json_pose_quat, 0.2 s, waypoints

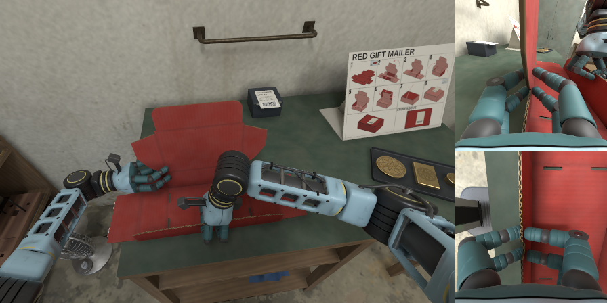R 376 4 37, 0 26 -96, 100 3 0, 0, tips 19 -15 108, 19 -1 102, -19 -1 102, -19 -14 108. L 533 113 80, 10 -100 0, -99 -10 10, 1, tips 19 9 131, 19 -8 132, -19 -9 131, -19 8 131. Base. Camera 128 -10 592, 66 -9 -74, -14 -99 0
{"right": {"position": [0.376, 0.004, 0.037], "rotation": [0.094, -0.691, -0.711, -0.094], "gripper": 0.000, "thumb": [0.019, -0.015, 0.108], "index": [0.019, -0.001, 0.102], "middle": [-0.019, -0.001, 0.102], "ring": [-0.019, -0.014, 0.108]}, "left": {"position": [0.533, 0.113, 0.080], "rotation": [0.499, 0.547, -0.451, 0.498], "gripper": 0.001, "thumb": [0.019, 0.009, 0.131], "index": [0.019, -0.008, 0.132], "middle": [-0.019, -0.009, 0.131], "ring": [-0.019, 0.008, 0.131]}, "base": [0.000, 0.000, 0.000]}

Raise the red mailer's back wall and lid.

{"right": {"position": [0.381, 0.005, 0.031], "rotation": [0.095, -0.692, -0.710, -0.094], "thumb": [0.019, -0.008, 0.102], "index": [0.019, -0.006, 0.100], "middle": [-0.019, -0.006, 0.101], "ring": [-0.019, -0.003, 0.099]}, "left": {"position": [0.539, 0.153, 0.060], "rotation": [0.513, 0.586, -0.419, 0.467], "gripper": 0.029, "thumb": [0.019, 0.022, 0.131], "index": [0.019, -0.023, 0.130], "middle": [-0.019, -0.022, 0.131], "ring": [-0.019, 0.022, 0.131]}}
